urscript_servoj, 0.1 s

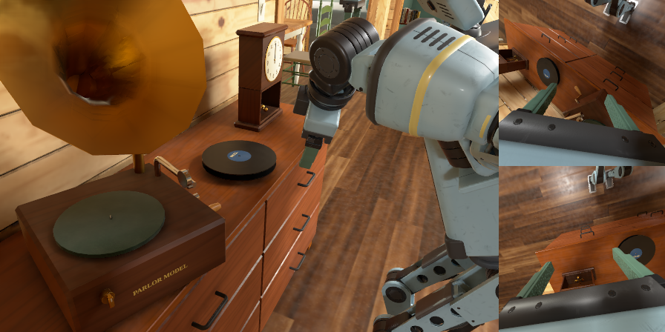R joints 4 130 43 99 130 -98 34, 419 -346 425, 0 0 -100, 0 100 0, 110. L joints 77 118 -31 130 -43 71 -145, 308 371 344, 28 -44 -85, -17 85 -49, 90. Torso joints 430. Camera 135 983 629, 38 -79 -48, -90 -44 2
servoj([0.0709, 2.2626, 0.7489, 1.7324, 2.2614, -1.7121, 0.5936]) # right
rq_move(0) # right
servoj([1.3369, 2.0585, -0.5485, 2.2690, -0.7568, 1.2445, -2.5318]) # left
rq_move(46) # left
set_torso([0.430])

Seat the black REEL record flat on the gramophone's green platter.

servoj([0.0692, 2.2635, 0.7485, 1.7324, 2.2610, -1.7112, 0.5937]) # right
servoj([1.4079, 2.0604, -0.7856, 2.3003, -0.7650, 1.0296, -2.5901]) # left
rq_move(56) # left
